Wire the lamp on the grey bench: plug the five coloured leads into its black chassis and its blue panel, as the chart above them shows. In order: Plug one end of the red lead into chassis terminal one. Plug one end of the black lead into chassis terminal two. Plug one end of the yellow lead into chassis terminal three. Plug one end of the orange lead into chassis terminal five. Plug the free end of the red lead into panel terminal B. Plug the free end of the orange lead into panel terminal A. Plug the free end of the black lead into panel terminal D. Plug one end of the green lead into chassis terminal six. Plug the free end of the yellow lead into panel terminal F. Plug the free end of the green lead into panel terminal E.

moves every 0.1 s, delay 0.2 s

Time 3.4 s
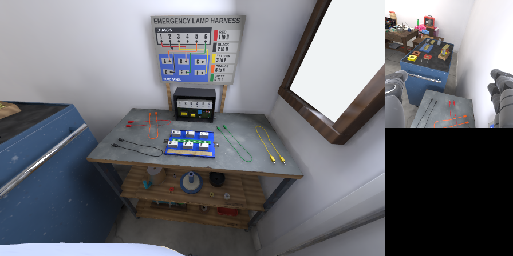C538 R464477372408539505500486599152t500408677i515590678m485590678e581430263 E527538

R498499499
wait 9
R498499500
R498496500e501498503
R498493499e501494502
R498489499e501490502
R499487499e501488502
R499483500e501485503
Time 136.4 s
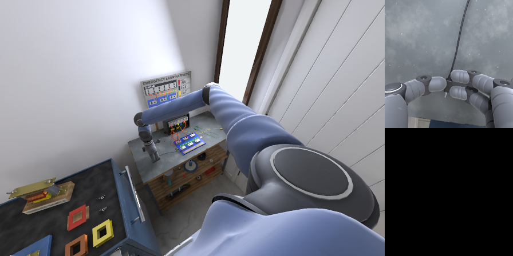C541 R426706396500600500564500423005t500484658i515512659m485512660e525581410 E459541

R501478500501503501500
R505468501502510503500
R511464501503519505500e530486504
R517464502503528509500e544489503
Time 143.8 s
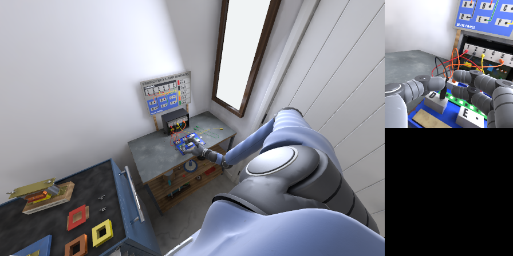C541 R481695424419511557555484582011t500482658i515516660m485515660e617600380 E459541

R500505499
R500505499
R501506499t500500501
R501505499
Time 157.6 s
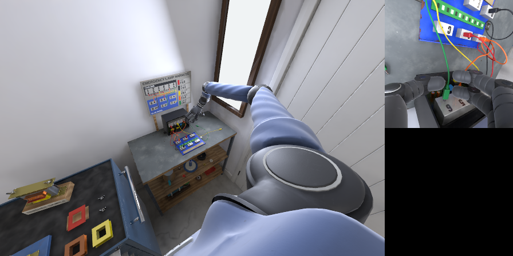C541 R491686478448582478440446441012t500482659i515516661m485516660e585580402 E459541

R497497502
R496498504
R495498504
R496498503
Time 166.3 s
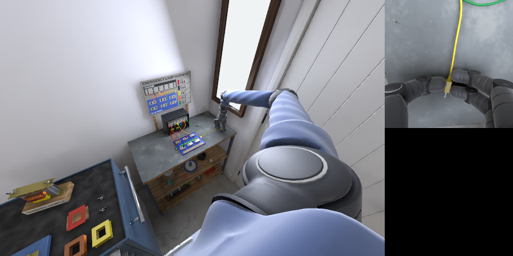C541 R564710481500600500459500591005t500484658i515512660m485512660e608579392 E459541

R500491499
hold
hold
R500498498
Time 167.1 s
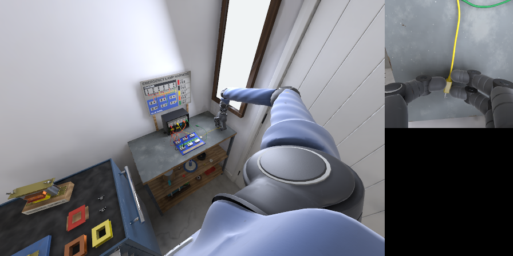C541 R564705481500600500459500591005t500484658i515512660m485512660e610577391 E459541

R491465489504504508500
R488463485506507513500
R485463482508509518500
R485467481509509522500
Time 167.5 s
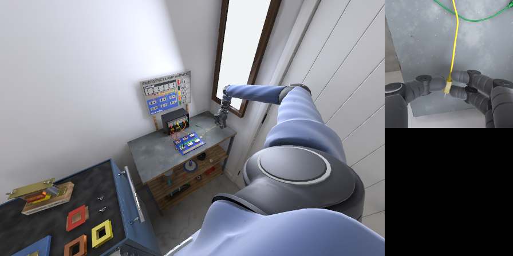C541 R560693478492600505463492593005t500484658i515512660m485512660e623570383 E459541

R486473480508509524500
R486478481508510525500
R486481481507510526500
R486483480507509527500
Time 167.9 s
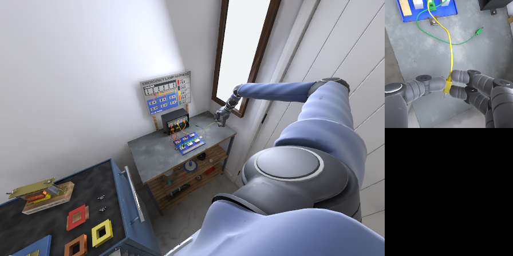C541 R552681471465591520482472594005t500484658i515512660m485512660e641556368 E459541

R486485479507509527500
R485486477507509527500e513491483
R483488476506509527500e510499487
R481490475506509527500
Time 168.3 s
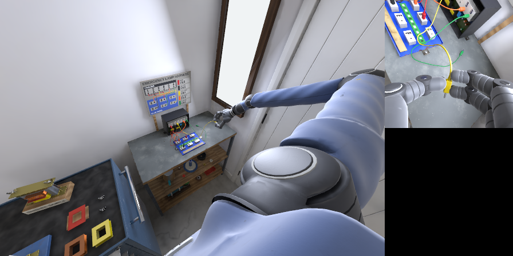C541 R545674463439571535508462592005t500484658i515512660m485512660e649548358 E459541

R479493473506510526500
R477495471505511525500
R475497470505511524500
R473501468505512522500
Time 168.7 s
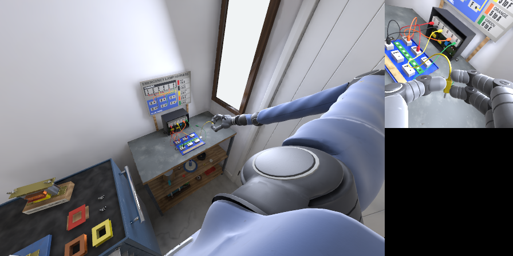C541 R536670453425543549535463586005t500484658i515512660m485512660e649551357 E459541

R472506468504512520500
R472513471504511519500
R473520475504509518500
R478531485503507514500
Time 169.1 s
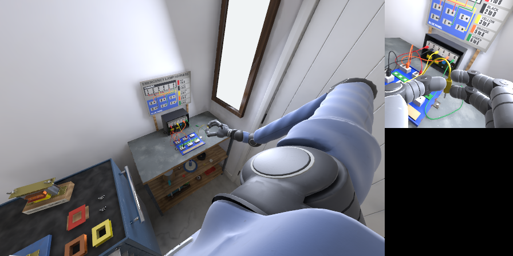C541 R524670441425518564559473577005t500484658i515512659m485512660e640565369 E459541

R482541496502504508500
R484539506e463546520
R483531511e469535515
R484520512501501500500
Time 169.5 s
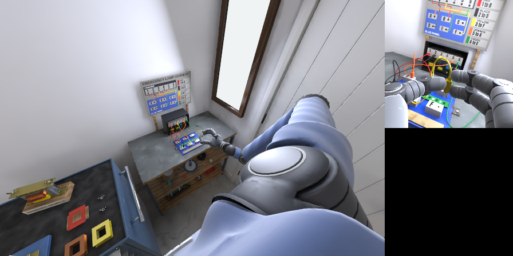C541 R516685437428505570568482571005t500484658i515512659m485512660e625586379 E459541

R488513510
R493506506
hold
hold
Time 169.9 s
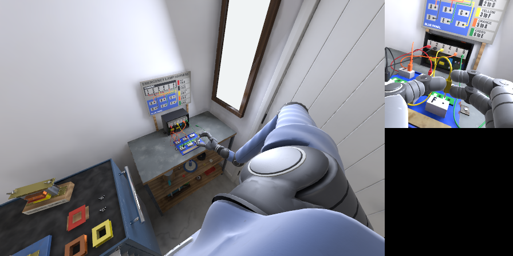C541 R510693443429503570568481571005t500484658i515512659m485512660e619594381 E459541

hold
R499498499
R500499499
R502503497
R503506496
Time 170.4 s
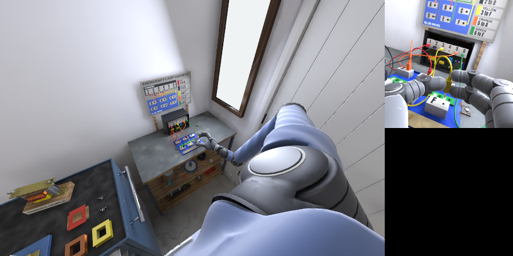C541 R510694443429504570569481570005t500484658i515512659m485512660e618594382 E459541

R501506498
R499504500
R498502501
R498501502
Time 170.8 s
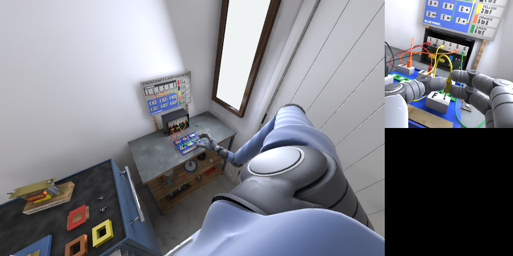C541 R510697443429504570568481570005t500484658i515512659m485512660e617596382 E459541

R498501502
R498501501
R499500499
R500501497
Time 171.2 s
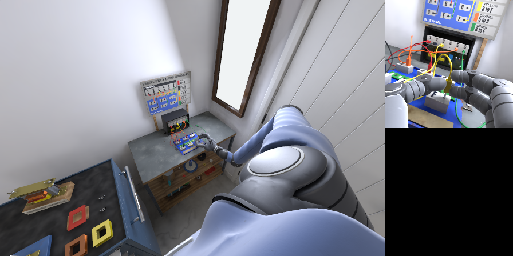C541 R510698444429504570568481570005t500484658i515512659m485512660e616597382 E459541

R501502497499500499500
R501502497497500499500
R501503497497501499500
R501504498497501499500
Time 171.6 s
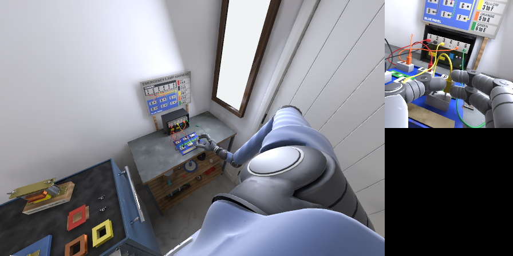C541 R510699444429505570568481571005t500484658i515512659m485512660e617597382 E459541

R501504498496500499500
R501502498497500499500
R501501498t500502499i500498500
hold
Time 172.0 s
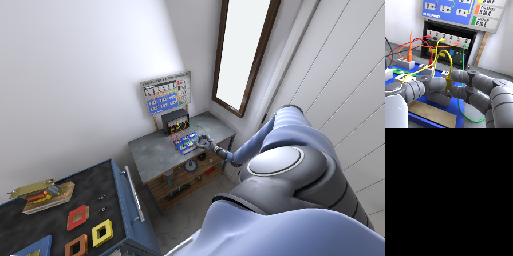C541 R510701443430509570569484571005t500484658i515511659m485512660e618596382 E459541

hold
R500498499
R500496499t500501500i500499500m500499500
R500495499t500499500i500501500m500501500
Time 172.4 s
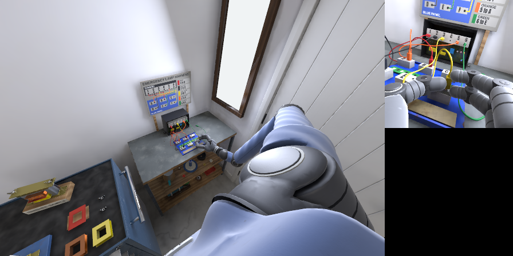C541 R510701443430510570569484571005t500484658i515511660m485512660e618595382 E459541

R500494499500500500500t500498500i500502500m500502500
R500488498t500497500i500503500m500503500
R500482498t500498500
R500484499t500500501i500503500m500503500
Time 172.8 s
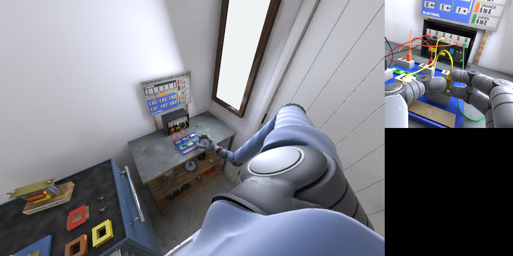C541 R511700443430510570569484571007t500483658i515512660m485513660e619593381 E459541

R500489499t500501500
R502494500
R504497501
R503500501e497499503
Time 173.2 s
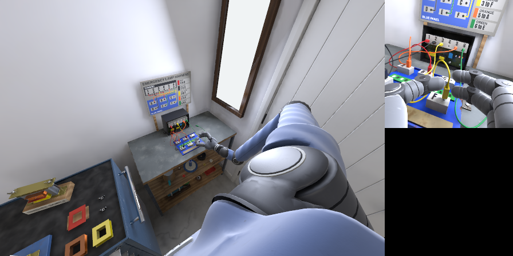C541 R511694443430510570569485571010t500482658i515515660m485516660e622590381 E459541

R501503500
R500504499
R500505498
R499505498
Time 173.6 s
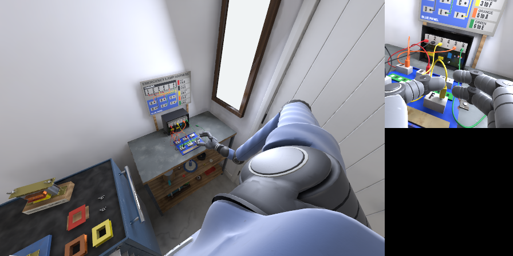C541 R512695444430510570569484571011t500483658i515516660m485516660e620590381 E459541

R499505499
R501505499t500499501
R501505499
hold
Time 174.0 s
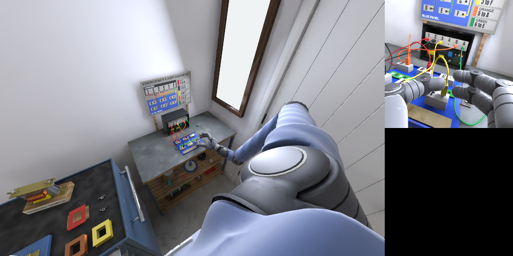C541 R511698444430510570569485571010t500483658i515516660m485516660e619592382 E459541

hold
Rt500499502
hold
R501500499t500494502i500505500m500504500
R500494497t500484503i500512500m500511500
R501486493t500482502m500511500
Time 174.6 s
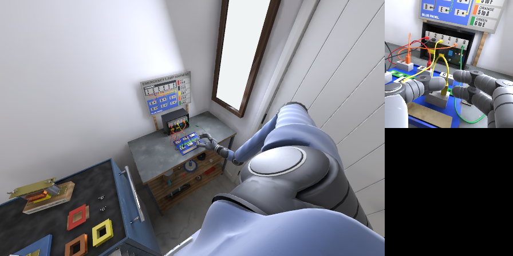C541 R512698444430510570569485571010t500483658i515516660m485516660e619592382 E459541

R510478485t500490500
R519473478501499499500t500499498
R519462482503499493500t500504498
R513455492506498484500
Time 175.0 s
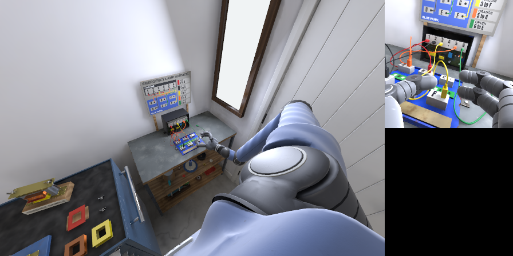C541 R515692439430511570569484571037t500467660i515527660m485527660e626585378 E459541

R509462502510495474500t500502500
R507476507513491466500
R506486510514489462500
R506489511513487461500
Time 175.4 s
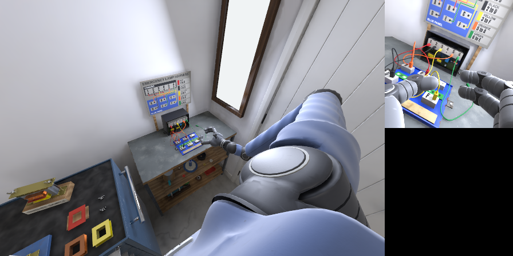C541 R520677437431523569557458570034t500471658i515528660m485528660e640566369 E459541

R506491511512484462500
R506493511512482463500
R505494512511481464500e510488488
R502495514509479465500
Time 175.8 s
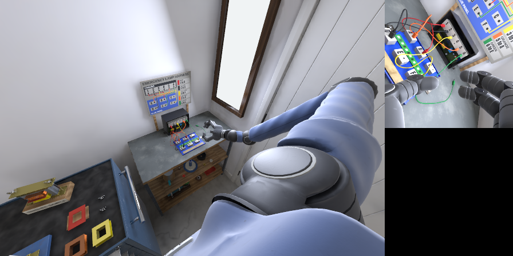C541 R522675442437546563508424564034t500471659i515528660m485528660e647554361 E459541

R500497517508477466500
R499500519507475466500
R497501522506473468500
R495501524505472469500
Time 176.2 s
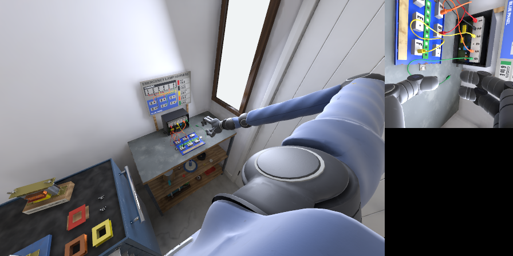C541 R524675449447567552450426544034t500471659i515528660m485528660e647553362 E459541

R493503526504471471500
R491504528503470472500
R489506530501469474500
R487507532500468475500
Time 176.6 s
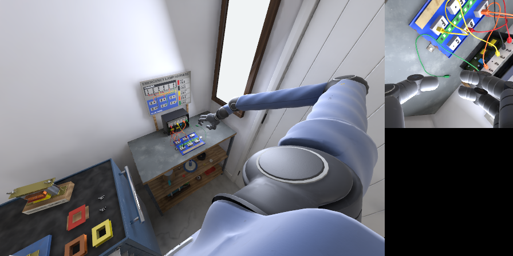C541 R522677460460583539411455506034t500471659i515528660m485528660e637560373 E459541

R487510533498466477500e443522544
R486512534497466478500e436519544
R485513534496467480500e429518543
R486517531495468482500e425515540
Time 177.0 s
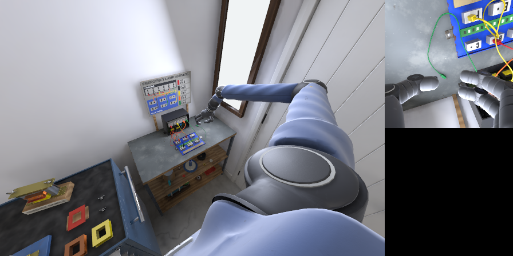C541 R519681474476594522410486459034t500471659i515528660m485528660e615569389 E459541

R487521530495470485500
R488525527495472487500
R490529522495476489500
R493531516497483492500
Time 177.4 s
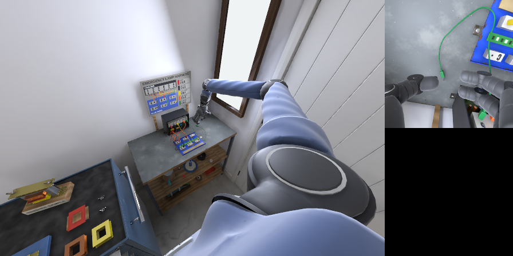C541 R514689487491599507437499422034t500471659i515528660m485528660e586574403 E459541

R496528509499490495500
R498523503500495497500
R499514500
R500505499
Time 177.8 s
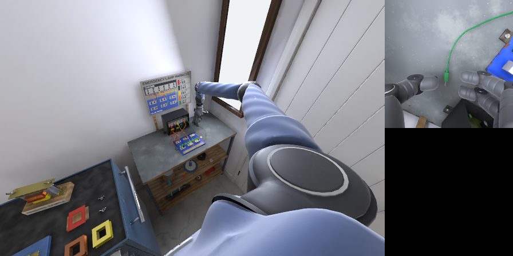C541 R513702493499600499457499410034t500471659i515528660m485528660e569580407 E459541

hold
hold
hold
hold
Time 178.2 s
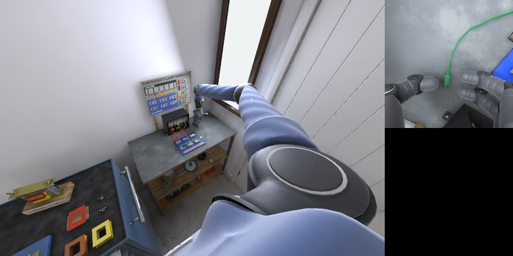C541 R512705494500600500457500410034t500471659i515528660m485528660e568581407 E459541

R500499498
R501499498
hold
hold
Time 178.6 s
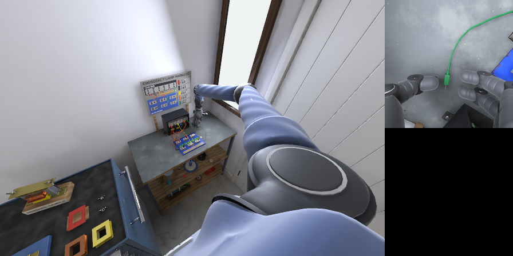C541 R512705494500600500457500410034t500471659i515528660m485528660e568581407 E459541

R500499498i500499500m500499500
R500503499t500505500i500495500m500495500
R499508500500499500500
R499511500i500495500m500495500
R499510499t500503500i500495500m500495500
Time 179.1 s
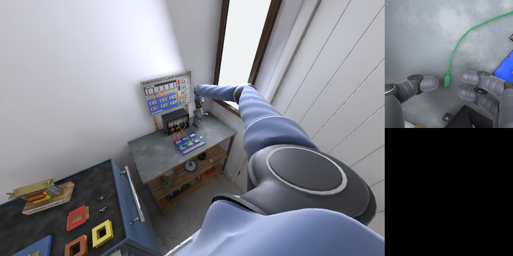C541 R513707494500600500457500410029t500473659i515525660m485525660e566582408 E459541

R500508498m500496500
R501507498t500503500
R501505498t500500499
R500503498t500504498i500496499m500496499
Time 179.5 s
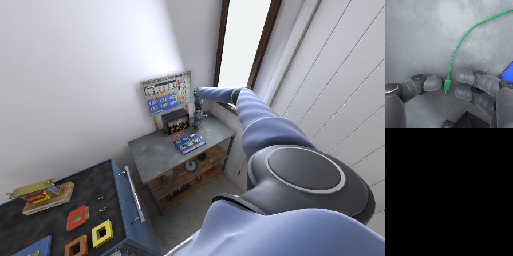C541 R512712494500600500458500409020t500477659i515520660m485520660e565584407 E459541

Rt500507496i500493497m500493497
Rt500508496i500492497m500492497
Rt500506498i500495499m500495499
Rt500501501i500498501m500498501
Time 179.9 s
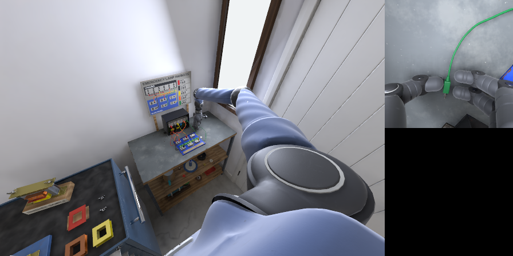C541 R512713494500600500458500409010t500482656i515515657m485515657e564585408 E459541

Rt500498503i500502503m500501503
Rt500497503m500502503
Rt500499502i500500502m500500502
Rt500500501m500499501
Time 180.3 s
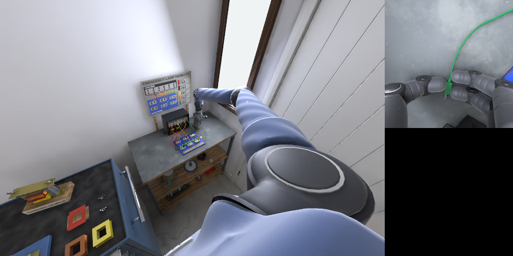C541 R512713494500600500458500409006t500484656i515513657m485513658e564585408 E459541

Ri500499501
R500500498t500501501
hold
Rm500499501
R500499499
hold
R500499498
R500498498t500501500i500498500m500498500
hold
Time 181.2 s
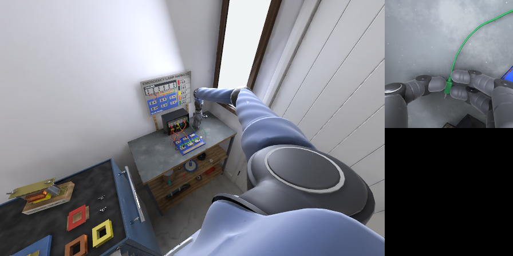C541 R512712494500600500458500409006t500484657i515513659m485513659e564585408 E459541

R500497498
R500496498t500502500m500498500
R500494498
R500491498t500502499m500497499
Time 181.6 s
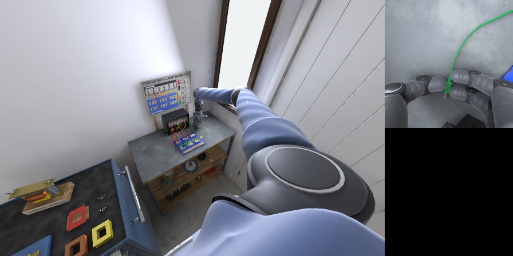C541 R512712494500600500458500409006t500484658i515512659m485513660e565584407 E459541

R501489498t500502499i500498500
R501487498
R500487498
R499491499i500498499
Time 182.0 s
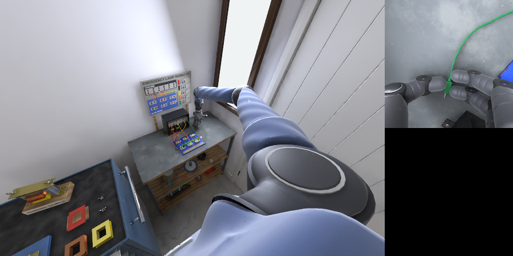C541 R513709494500600500458500409005t500484658i515512660m485512660e567583407 E459541

R499495499
Rt500503499
hold
R500496498
